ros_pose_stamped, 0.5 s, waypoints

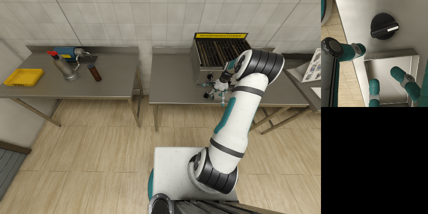R 621 -241 58, 0 0 -100, 49 -87 0, 54, tips 0 -35 147, 113 -37 129, 21 28 147, -21 28 146, -113 -37 129. Base. Camera 13 186 803, 54 0 -84, 1 -100 0
pose: {position: {x: 0.6209, y: -0.2408, z: 0.0584}, orientation: {x: 0.968, y: 0.251, z: 0.000, w: 0.000}}
gripper: {position: 0.0536}
thumb: {thumb_x: 0.0000, thumb_y: -0.0347, thumb_z: 0.1466}
index: {index_x: 0.1132, index_y: -0.0369, index_z: 0.1288}
middle: {middle_x: 0.0208, middle_y: 0.0275, middle_z: 0.1467}
ring: {ring_x: -0.0208, ring_y: 0.0283, ring_z: 0.1463}
little: {little_x: -0.1125, little_y: -0.0365, little_z: 0.1295}
base: {forward: 0.0000, left: 0.0000, turn_left: 0.000}

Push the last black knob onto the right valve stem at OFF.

pose: {position: {x: 0.6373, y: -0.2059, z: 0.0882}, orientation: {x: 0.992, y: 0.126, z: -0.001, w: 0.000}}
gripper: {position: 0.0290}
thumb: {thumb_x: 0.0000, thumb_y: -0.0224, thumb_z: 0.1466}
index: {index_x: 0.1128, index_y: -0.0370, index_z: 0.1287}
middle: {middle_x: 0.0129, middle_y: 0.0183, middle_z: 0.1467}
ring: {ring_x: -0.0139, ring_y: 0.0193, ring_z: 0.1463}
little: {little_x: -0.1125, little_y: -0.0364, little_z: 0.1296}
base: {forward: -0.0001, left: 0.0000, turn_left: 0.000}
